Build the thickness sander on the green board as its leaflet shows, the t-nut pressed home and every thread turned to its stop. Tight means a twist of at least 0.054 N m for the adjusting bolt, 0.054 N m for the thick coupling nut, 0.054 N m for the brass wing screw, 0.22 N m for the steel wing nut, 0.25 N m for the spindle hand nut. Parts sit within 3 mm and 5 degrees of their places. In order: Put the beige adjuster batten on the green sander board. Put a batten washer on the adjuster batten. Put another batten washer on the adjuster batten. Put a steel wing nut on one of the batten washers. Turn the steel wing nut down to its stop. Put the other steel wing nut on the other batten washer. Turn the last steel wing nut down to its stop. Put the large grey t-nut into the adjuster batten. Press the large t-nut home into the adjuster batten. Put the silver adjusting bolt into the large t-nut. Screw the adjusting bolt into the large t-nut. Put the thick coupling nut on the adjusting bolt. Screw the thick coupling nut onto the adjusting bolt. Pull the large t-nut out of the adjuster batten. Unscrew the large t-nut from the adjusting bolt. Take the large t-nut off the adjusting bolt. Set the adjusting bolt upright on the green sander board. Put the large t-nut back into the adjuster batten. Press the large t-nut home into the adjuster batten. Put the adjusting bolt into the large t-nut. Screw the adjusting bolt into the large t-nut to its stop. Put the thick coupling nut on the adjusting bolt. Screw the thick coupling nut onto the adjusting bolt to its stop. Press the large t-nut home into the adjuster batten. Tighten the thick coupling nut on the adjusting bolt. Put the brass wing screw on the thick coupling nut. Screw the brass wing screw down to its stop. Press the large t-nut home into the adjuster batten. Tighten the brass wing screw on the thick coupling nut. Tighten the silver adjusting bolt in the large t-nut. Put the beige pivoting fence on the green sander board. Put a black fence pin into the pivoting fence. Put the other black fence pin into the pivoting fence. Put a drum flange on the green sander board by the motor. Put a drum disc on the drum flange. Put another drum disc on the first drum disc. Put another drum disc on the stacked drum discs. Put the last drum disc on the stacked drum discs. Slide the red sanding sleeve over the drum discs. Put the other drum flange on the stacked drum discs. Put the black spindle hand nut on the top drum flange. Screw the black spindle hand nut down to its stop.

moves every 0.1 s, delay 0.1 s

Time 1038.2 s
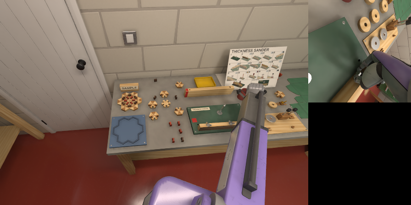C552 R631695362455579457586551502000t515535622i516563622m507532570r493527563l483531557e617637358

R498497499502500483500l501500500
R496496499503500468500t500498499i500503500
R493496498504500458500t499494499i499506500m500501503r500500503l500499504
R492498498504499455500t499492499m500499507r499501505l499500505
R492500498504499454500t499494500m500502510r499503508l499501510
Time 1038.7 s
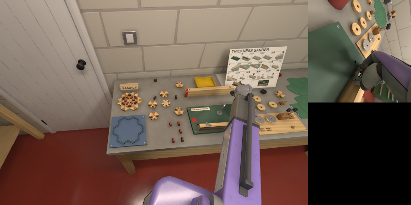C552 R631695362486591460599516503003t515531621i516566623m507532572r493527565l483531557e600639356

R493501499503500457500t500498501i499503500m500501506r499502506
R495500499502500471500i499503500m500501504l500501504
Rm500501503r499501503l500501502
Ri500501500r500501503l500501502
Rt500501500i499500500m499501503r500501503
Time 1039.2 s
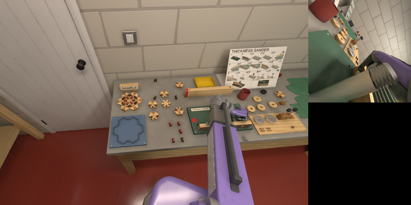C552 R630694362537585464592461503011t515526622i515570623m507534582r492529574l482532566e578654353

R500500499m499501503r500501503l500501502
R500500499501500498500t500504500i500497500m500502504l501500503
R499500498501500494500t500507500i501493499
R499500498501500493500t500505500m500501501
Rt500505500l500500501
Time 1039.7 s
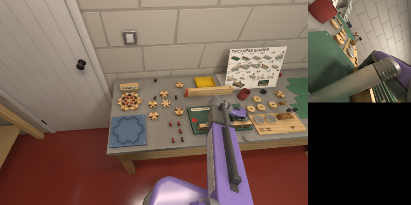C552 R630695362542584464590456503005t515531622i515565623m507536587r492531578l482532570e577655353

Rt500505500i500505501
R501500499500500501500
Rt501509496i501495499m500500499r500500498l500500499
R501499499t501515493i502484496m500498496r500499496l501499496
R502500500500500501500t501516493i502483496m500498496r500499496l502499496
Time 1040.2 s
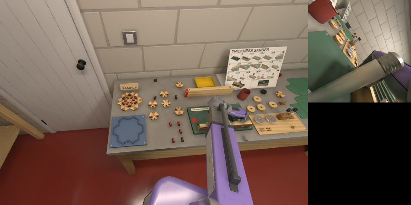C552 R630695362543583464589455503000t516535622i516564622m506536586r492531578l482532570e577656353

R503502500500500502500t501513494i501489497m500498496r500499496l502500496
R504503500499500511500m500498496r500499496l502500496
R505502499497500527500t502517493i502486496m500499496r500499496l501499496
R507502499496500540500t503519492i503482495m500499496r500499496l501499496
R508502499496500546500t504522490i504478493m500499496r500499496l500499496
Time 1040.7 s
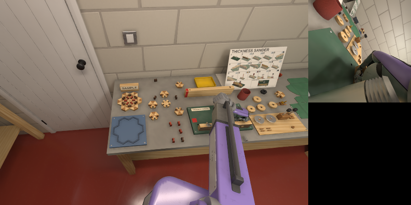C552 R631696362522590462597478503000t515537620i516563622m506533580r492529572l484531562e582651354

R507502499497500549500t504525488i505475491m501499496r500499496
R506502500497500550500t504528486i504472489m501499496r500499496l500500498
R505501500498500540500t504529484i506471488m500499496r500499496l500501498
R503501500499500522500m500499496r500500496
Rt504530484m500500497
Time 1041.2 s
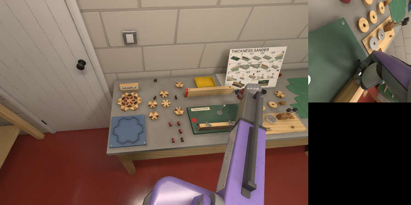C552 R631695362457580457587549502000t516537620i516562622m507532574r493527565l483531557e614637358

hold
Rm500501498r499502500
hold
R500502500500499502500
hold
hold
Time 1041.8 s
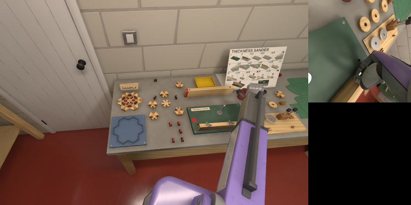C552 R631695362455579457586550503000t516537620i516562622m507533570r493527562l483531556e617637359

R501501500t503522489i504477492r499501500
R502499500500500501500t501508497i501492498l501500500
R502499500500500500500t500499500i500501500r500500501l501500500
R501498500500500497500r501500500l500500501
R498497499502500483500i500501500r500500499l500500501
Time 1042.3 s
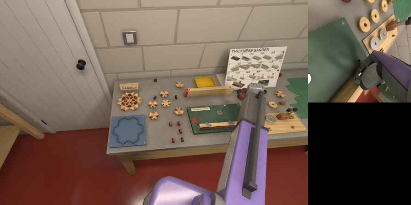C552 R631695362456579457587550502000t516534621i516564622m507533570r493527563l483531556e617637358

R496496499503500468500t500500499i500501500r500500499l500500501
R493496498503499459500t500499499i500503500l500500499
R493498499504499456500t500494500i500507501m500500504r499500503l500500504
R492500499504500454500t499489501i499508501m500501505r499502507
R492501499504500456500t499492501i499507500m499502511r499501508l500501507
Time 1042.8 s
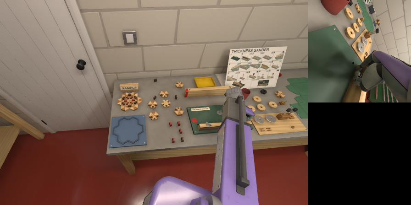C552 R631694362507592461600494504005t516530621i516569623m507533572r493527565l482531558e593642355

R494501499503499471500m499501506r499503510l500501509
R498501499501499488500i500501500m500501504r499502506l500501506
Ri500499500m500501503r499502505
Ri500498500r500501503l500501502
Rm500501503l500501502
